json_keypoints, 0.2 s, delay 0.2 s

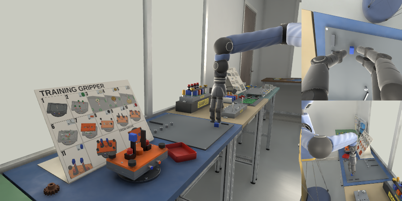R 527 -393 52, 0 4 -100, -11 99 4, 26, tips 0 -25 177, 15 24 178, -15 23 179. Base. Camera 185 646 342, 59 -79 -19, -80 -60 -1
{"arm": {"points": [526.9, -397.7, 172.1, 529.7, -415.9, 51.3, 524.8, -369.9, 53.1], "thumb": [0.0, -25.2, 176.9], "index": [15.2, 23.7, 178.2], "middle": [-15.2, 23.5, 178.7]}, "base": [0.0, 0.0, 0.000]}

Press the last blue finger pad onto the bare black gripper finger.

{"arm": {"points": [527.4, -397.0, 170.1, 530.0, -415.6, 49.4, 525.0, -369.6, 51.0], "thumb": [0.0, -25.3, 176.9], "index": [15.2, 23.8, 178.1], "middle": [-15.2, 22.7, 178.6]}}
